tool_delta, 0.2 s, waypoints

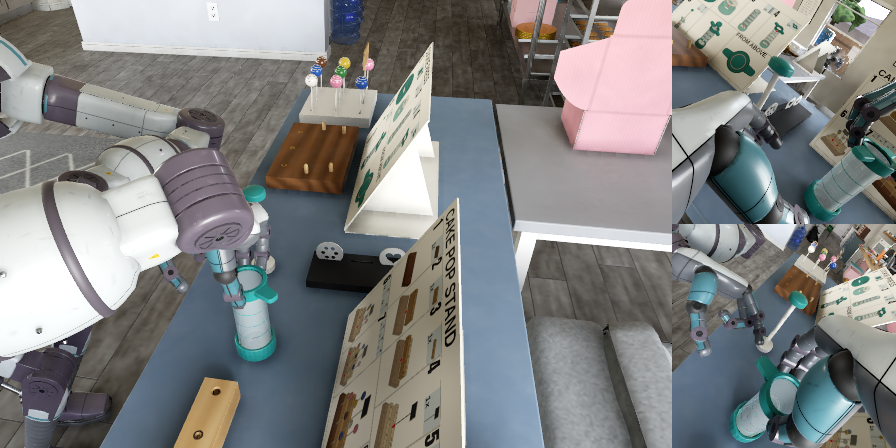R -141 515 547, 0 100 1, 16 -1 99, 52, tips 20 23 153, 34 96 155, 9 96 154. L -224 584 649, 58 47 -67, -76 1 -65, 56, tips 21 -6 153, 21 -110 155, 9 -54 93. Base. Camera 667, -1 61 80, 100 1 0

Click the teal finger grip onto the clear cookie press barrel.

R499500517500501500485t504537490i498481496m499481495 L499499502500500500501t500500500i500500500m500500500 B500500500
